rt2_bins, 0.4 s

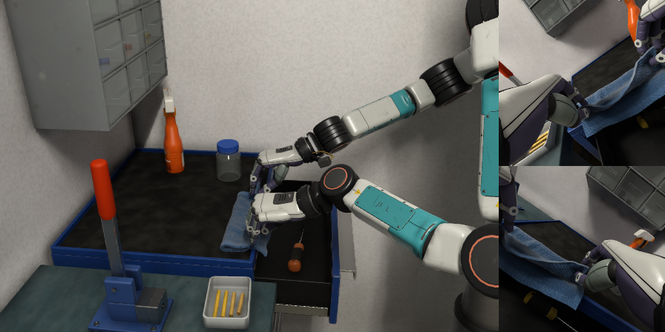R 489 243 190, 18 35 -92, 69 62 38, 0, tips 18 49 120, 21 65 122, 3 50 124, -12 54 120, -28 55 107. L 371 365 191, 36 15 -92, -71 -59 -38, 0, tips 17 -45 121, 21 -61 122, 3 -51 125, -13 -50 120, -28 -52 107. Camera -232 933 765, 66 -60 -45, -68 -73 -2

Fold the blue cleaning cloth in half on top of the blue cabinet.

0 128 127 126 128 128 128 255 128 126 129 128 129 129 128 129 128 128 129 128 128 128 128 127 128 126 128 128 128 254 128 130 129 128 127 128 128 126 129 128 126 128 128 127 128
